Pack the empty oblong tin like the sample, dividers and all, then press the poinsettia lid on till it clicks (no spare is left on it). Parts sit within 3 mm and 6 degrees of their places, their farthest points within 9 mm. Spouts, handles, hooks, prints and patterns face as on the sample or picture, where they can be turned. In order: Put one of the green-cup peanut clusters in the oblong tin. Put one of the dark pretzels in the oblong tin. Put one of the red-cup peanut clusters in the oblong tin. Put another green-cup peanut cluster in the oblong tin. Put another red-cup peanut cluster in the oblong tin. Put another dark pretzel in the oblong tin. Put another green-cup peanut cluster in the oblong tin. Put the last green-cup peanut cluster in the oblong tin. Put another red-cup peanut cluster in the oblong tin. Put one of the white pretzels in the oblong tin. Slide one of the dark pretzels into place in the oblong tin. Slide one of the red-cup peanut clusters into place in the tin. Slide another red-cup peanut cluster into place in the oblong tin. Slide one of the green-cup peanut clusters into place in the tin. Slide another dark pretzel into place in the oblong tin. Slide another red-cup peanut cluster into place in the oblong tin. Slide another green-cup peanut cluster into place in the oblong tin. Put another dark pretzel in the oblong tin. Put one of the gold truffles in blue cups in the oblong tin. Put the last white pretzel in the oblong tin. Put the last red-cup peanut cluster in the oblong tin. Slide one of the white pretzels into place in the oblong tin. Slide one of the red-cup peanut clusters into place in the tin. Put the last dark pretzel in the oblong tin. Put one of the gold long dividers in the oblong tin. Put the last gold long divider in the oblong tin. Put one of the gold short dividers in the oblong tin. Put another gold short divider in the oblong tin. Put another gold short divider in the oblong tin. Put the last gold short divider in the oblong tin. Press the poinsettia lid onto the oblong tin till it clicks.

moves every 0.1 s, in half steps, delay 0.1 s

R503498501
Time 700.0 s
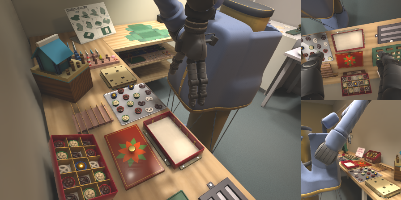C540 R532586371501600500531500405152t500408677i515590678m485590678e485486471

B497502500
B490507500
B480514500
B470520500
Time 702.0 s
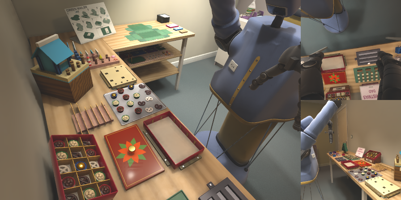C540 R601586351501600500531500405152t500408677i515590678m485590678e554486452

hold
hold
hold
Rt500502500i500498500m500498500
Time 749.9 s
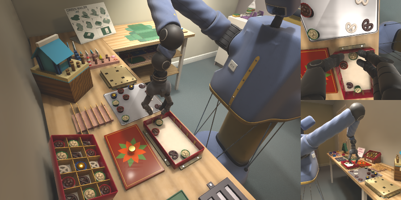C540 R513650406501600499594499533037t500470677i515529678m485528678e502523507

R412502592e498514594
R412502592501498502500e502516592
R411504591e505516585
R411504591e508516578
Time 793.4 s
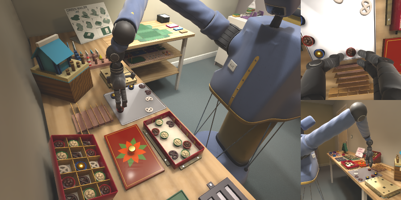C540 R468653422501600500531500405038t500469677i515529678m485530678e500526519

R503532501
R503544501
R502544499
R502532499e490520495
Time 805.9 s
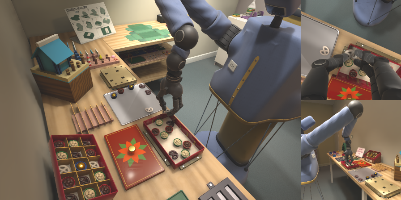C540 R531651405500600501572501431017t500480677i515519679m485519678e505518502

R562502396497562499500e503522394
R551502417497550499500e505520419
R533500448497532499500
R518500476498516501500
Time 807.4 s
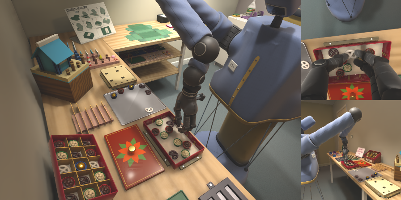C540 R543652384500600501535501406017t500480677i515519679m485519678e507522476

R506514498500512500500
R504524500500508500500
R502532499500504500500
R502536499
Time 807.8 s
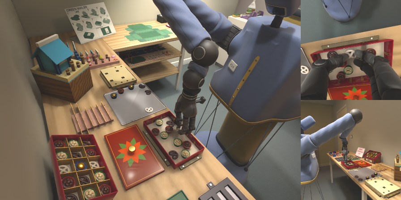C540 R543656384500600501529501404017t500480677i515519679m485519678e505524475

R502532499
R503522498
R503510498
hold
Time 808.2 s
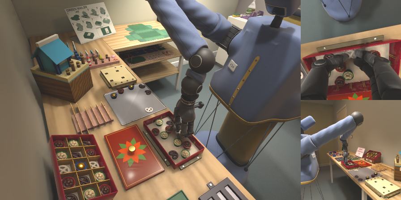C540 R543662384500600501528501404017t500480677i515519679m485519678e503529473

R502500499
hold
hold
hold
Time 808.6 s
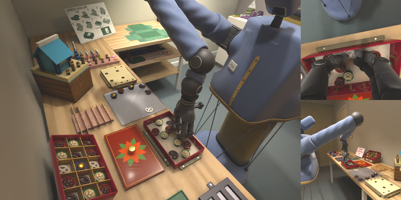C540 R543663384500600501528501404017t500480677i515519679m485519678e503530473

Rt500503499i500497499m500498499
Rt500499499i500500499m500501499
Rt500497500i500503500m500503500
Rt500496500i500503500m500504500
hold
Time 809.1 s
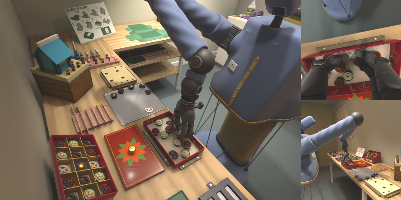C540 R543663384500600501528501404018t500479676i515520678m485519678e503530473

Rt500499500
R503496501
R503490501e504492502
R502472499e508480509
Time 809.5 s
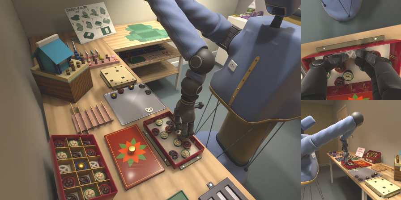C540 R543663384500600501528501404024t500476677i515522678m485522678e503530473

R503452498e513472516
R503438493497500499500e511470524
R501438483493500497500e505476530
R497458459482500495500
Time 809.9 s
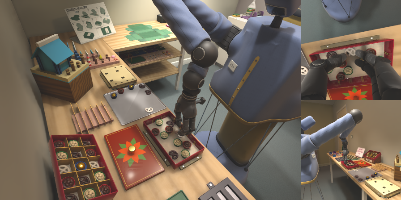C540 R543656384500600500528500404024t500476677i515522678m485523678e506524476

R494480439473500491500
R495494444474500493500
R497498462482500495500
R503498479491500497500
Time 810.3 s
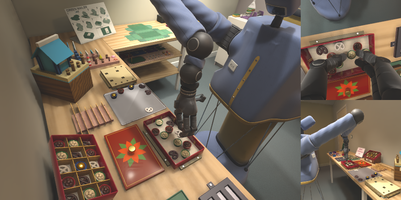C540 R542649374505599485528484405024t500476677i515522678m485523678e502527482

hold
hold
R502500499498500501500
hold
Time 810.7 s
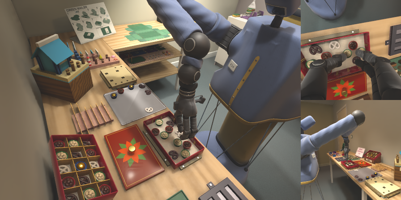C540 R542649371506598481528480406024t500476677i515522678m485523678e501529483

hold
Rt500499500i500501500
Rt500485504i500515503m500514503
Rt500453504i500543502m500542502
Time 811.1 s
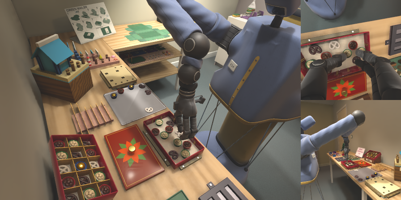C540 R542649371506598480528479406025t500476677i515523678m485523678e500529484

Rt500427492i500571494m500575492
Rt500428481i500572484m500576482
Rt500452479i500548484m500548484
Rt500474484i500531484m500528485
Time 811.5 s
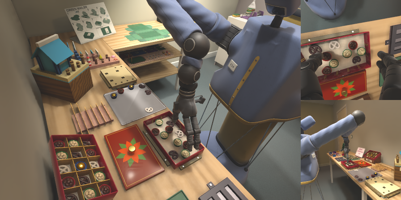C540 R542649371506598480528479406152t500399669i515597673m485600671e500529484

Rt500488491i500516490
hold
hold
hold
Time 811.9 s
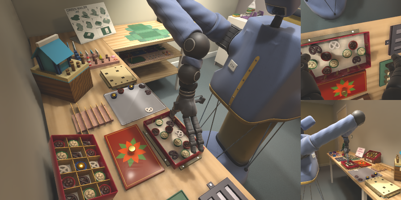C540 R542649371506598480528479406152t500381657i515618661m485618661e500529484

R502506499
R503516501
R503528501e494516494
R502532499
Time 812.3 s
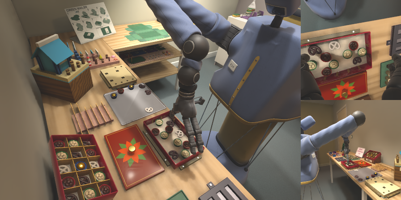C540 R542651371506598480528480406152t500381657i515619660m485618661e500531483

R502530499
R502526499
R502528499
R502530499
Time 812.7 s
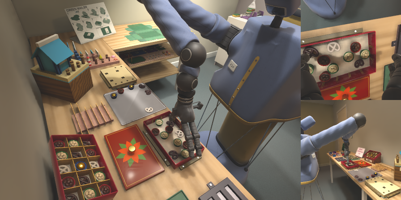C540 R542657371506598480528479406152t500381657i515619660m485618661e499534482

R502522499
R503512498
hold
hold
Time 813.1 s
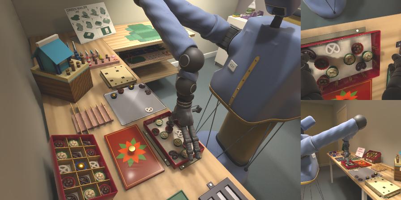C540 R542662371506598481528480406152t500380656i515619660m485618661e497538480

hold
Rt500501500
hold
hold
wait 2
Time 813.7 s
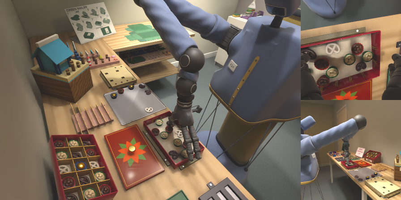C540 R542662371506598481528480406152t500381656i515619660m485618661e497538480

hold
R503500501t500500501
R499500503
R497500507
R494498516t500501501e497498521
R489500524
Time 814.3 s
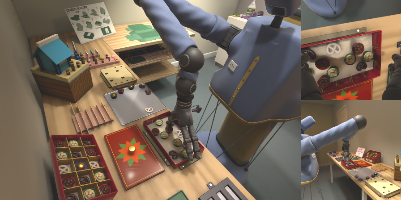C540 R542662372506598481528480406152t500380656i515619660m485618661e497538481

R487500525
R490500521
R495496510
R499492503
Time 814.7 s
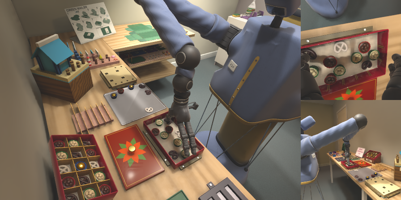C540 R539662376506598481528480406152t500381657i515619660m485618661e496537486

R502474499t500501500
R502458496
R502460477t500500499e512478490
R503478453e512488464
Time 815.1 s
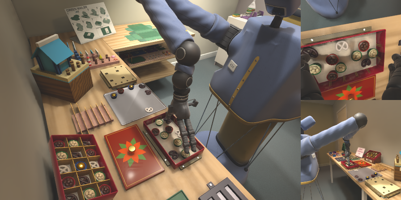C540 R539658377506598480528480406152t500382657i515619660m485618661e497535488

R503492427t500499500e512502438
R502498418e512510430
R502498437500500500500e509508447
R502502463
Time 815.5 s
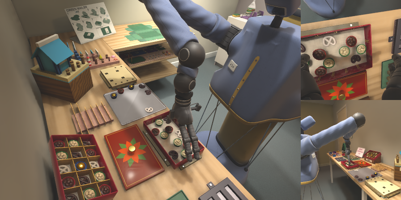C540 R539655364506598481528480406152t500381657i515619660m485618661e500533477

R503508486
R502516496
R502514499
R502508499
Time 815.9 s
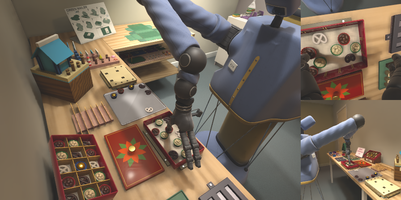C540 R539657360506598481528480406152t500381657i515619660m485618661e500535472

R507502503
R513500509
R521498518
R527498523
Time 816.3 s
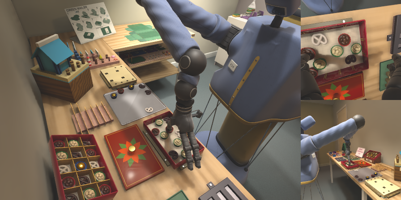C540 R539658360506598481528480406152t500381657i515619660m485618661e500535472

R527500523
R522500519e499498513
R515498512t500501500
R508494505
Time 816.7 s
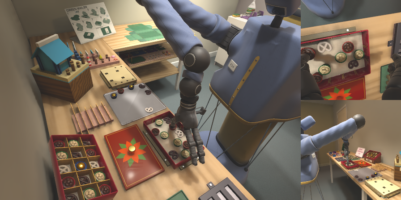C540 R544658365506598481528480406152t500381657i515619660m485618661e500535474

R496484498
R484478489
R459482477t500499500
R434492464e498506497
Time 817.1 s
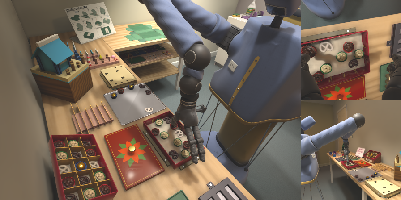C540 R543656365506598481528480406152t500382657i515619660m485618661e500533476

R419498459e497508492
R419498459e498510489
R443498470
R468498483
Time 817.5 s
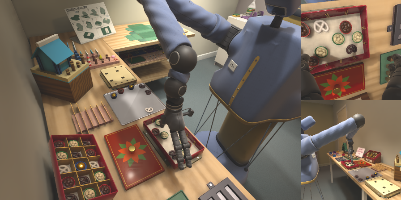C540 R528655357507598481528480406152t500381657i515619660m485618661e500534474

R490496492
R498496497
hold
hold
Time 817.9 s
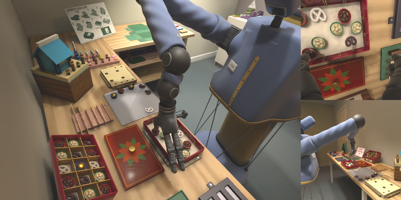C540 R523655355506598481528480406152t500381657i515619660m485618661e500535474

hold
R503502498
R503506498
R502512499
R500516500
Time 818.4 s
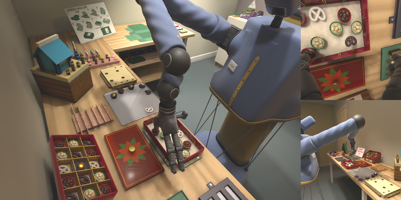C540 R523656355506598481528480406152t500381657i515619660m485618661e500536473

R502512499
R501506502
R497500507
R491498513
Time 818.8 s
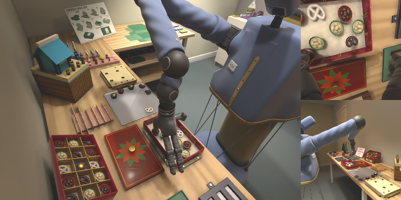C540 R523658355506598481528480406152t500381656i515619660m485618661e499537473

R485498521t500501500
R481500529e492500531
R481500529
R485498524
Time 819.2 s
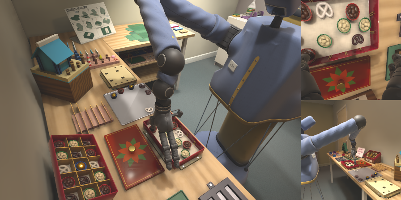C540 R520658360506598481528480406152t500381657i515619660m485618661e498537478

R491498515
R497496507
R503486498
R512476490
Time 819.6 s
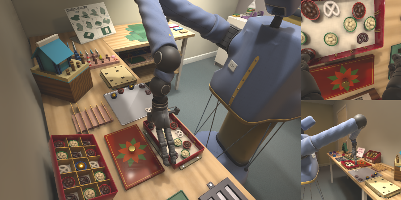C540 R517658363506598481528480406152t500382656i515619660m485618661e497537482

R534480476
R553490461e513494454
R567498450e516498440
R569498448e518500439
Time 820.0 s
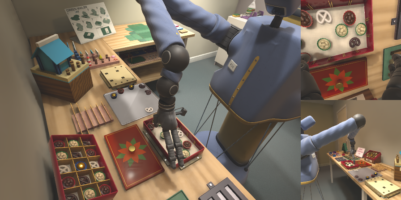C540 R524655358506598481528480406152t500382656i515619660m485618661e499535477

R553502464
R528502480
R510510494
R505516497
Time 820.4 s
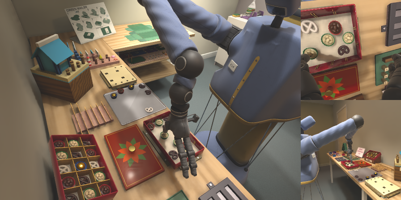C540 R533656351506598481528480406152t500382656i515619660m485618661e502535467

R502514499
R502506499
R496500500
R489500502
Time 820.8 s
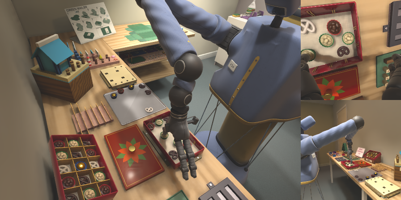C540 R533658351506598481528480406152t500381656i515619660m485618661e501537466

R477500505t500499500
R470500505
R467498504
R470498505
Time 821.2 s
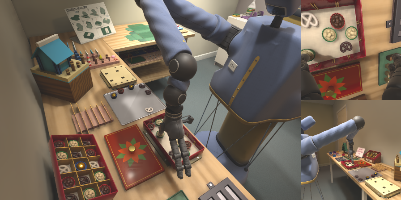C540 R529658352506598481528480406152t500380656i515619660m485618661e501537468

R481498503t500501501
R491496501
R501486497e504490502
R508476490
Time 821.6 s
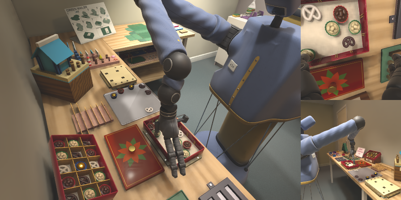C540 R524658353506598481528480406152t500381657i515619660m485618661e500538470

R524480470
R539490449
R552498429e524506427
R558500420e531506418
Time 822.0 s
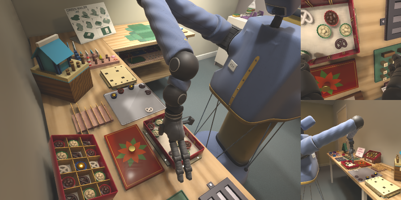C540 R529655345506598481528480406152t500381657i515619660m485618661e502536465

R560498419e532508417
R555498427e531510426
R539498446
R524500470
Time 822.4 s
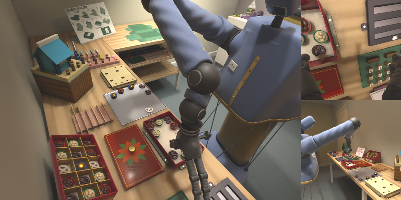C540 R540655329506598481528480406152t500381657i515619660m485618661e509536448

R510498489
hold
hold
hold
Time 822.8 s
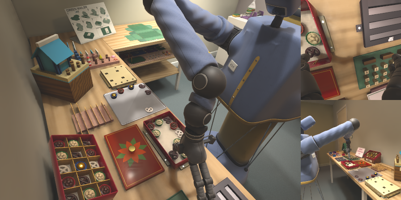C540 R542655327506598481528480406152t500381657i515619660m485618661e511537444

hold
hold
R501498502
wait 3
R503504501
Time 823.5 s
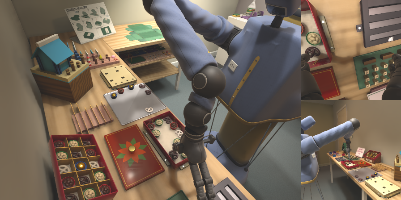C540 R541655327506598481528480406152t500381657i515619660m485618661e511537445

R503510501
R500522500
R498530501
R501530502
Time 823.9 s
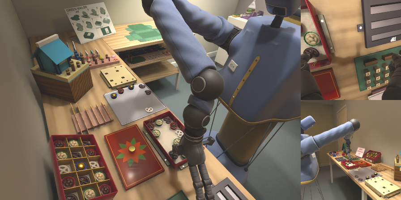C540 R541658327506598481528480406152t500381657i515619660m485618661e510539444

R503520501
R503508498
R503502493
R505500485
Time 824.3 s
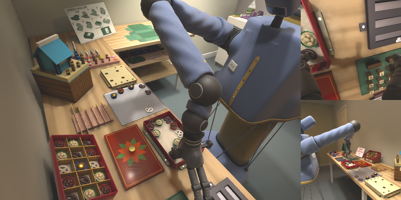C540 R541662327506598481528480406152t500381657i515619660m485618661e509542443

R505500475t500501500e510504482
R507498470e512504478
R508498471e510508479
R507498481e504508488
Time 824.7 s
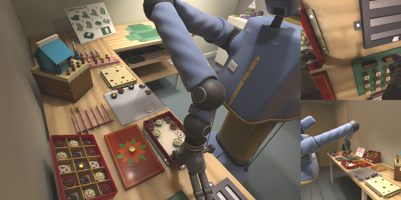C540 R542662323506598481528480406152t500381656i515619660m485618661e512542439

R505496490
R501482497
R503468501
R505460508
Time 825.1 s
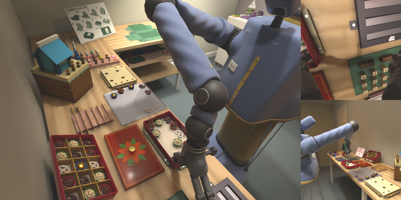C540 R542660320506598481528480406152t500381656i515619660m485618661e513542437

R515466519
R530480540e491482530
R546492561e484486539
R552498574e479492542
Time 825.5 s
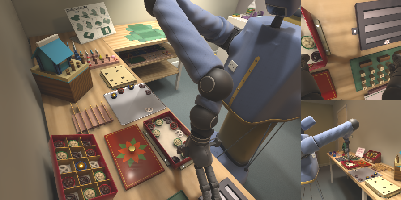C540 R545655324506598480528480406152t500381656i515619660m485618661e513537441

R551500572e480496539
R538500552e487496528
R524504530
R511510510
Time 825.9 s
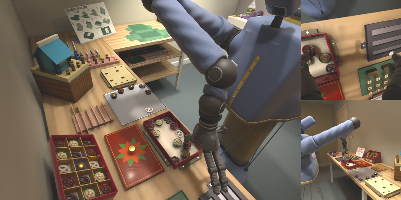C540 R555655338506598480528479406152t500381656i515619660m485618661e510535449

R504516502
R502514499
hold
R507502496
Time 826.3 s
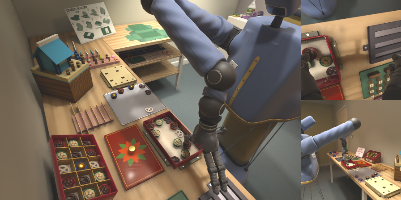C540 R556658339506598481528480406152t500381656i515619660m485618661e509537449

R512500492
R522500486
R529500482t500500501
R532500479
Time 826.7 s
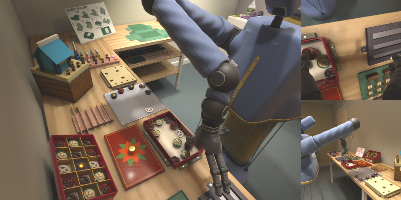C540 R559658337506598481528480406152t500381656i515619660m485618661e510537447

R530498481t500501501
R522500486
R513498494t500502501
R502486499
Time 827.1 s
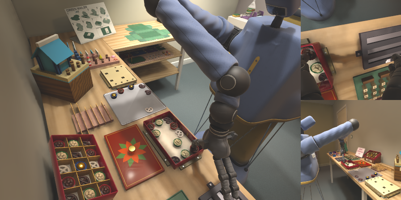C540 R564658334506598481528480406152t500380656i515619660m485618661e513538442

R493478504e496488517
R473480513e488490529
R450488522e478496543
R430496528t500499500e470502553
